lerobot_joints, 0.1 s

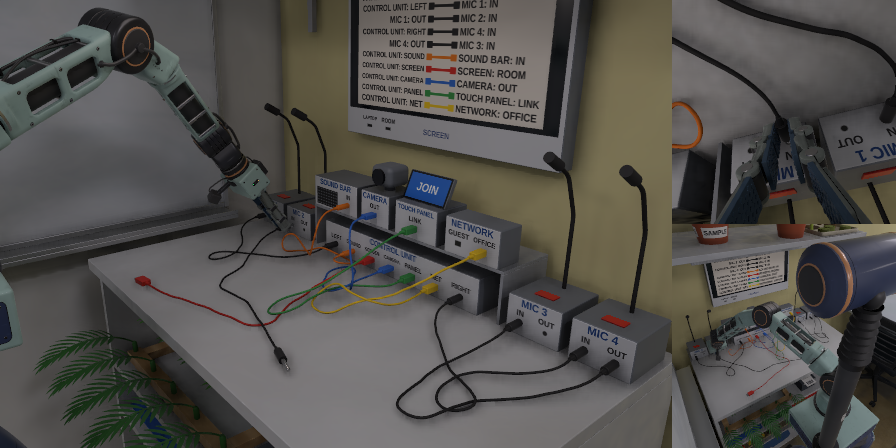R joints -19 61 13 72 -65 28 77, 742 273 860, 59 -1 -81, 0 100 -1, 13. Torso joints 370. Base. Camera -6 -883 1309, 59 74 -32, 78 -62 0
{"j1.pos": -19.4, "j2.pos": 61.1, "j3.pos": 12.9, "j4.pos": 71.6, "j5.pos": -65.2, "j6.pos": 27.5, "j7.pos": 76.8, "grip.pos": 9, "t1.pos": 370.3, "forward.pos": 0.0, "left.pos": 0.0, "turn_left.pos": 0.0}

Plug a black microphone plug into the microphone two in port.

{"j1.pos": -18.8, "j2.pos": 62.6, "j3.pos": 13.4, "j4.pos": 69.1, "j5.pos": -64.7, "j6.pos": 28.0, "j7.pos": 75.1, "grip.pos": 0, "t1.pos": 370.1, "forward.pos": 0.2, "left.pos": 0.0, "turn_left.pos": 0.0}
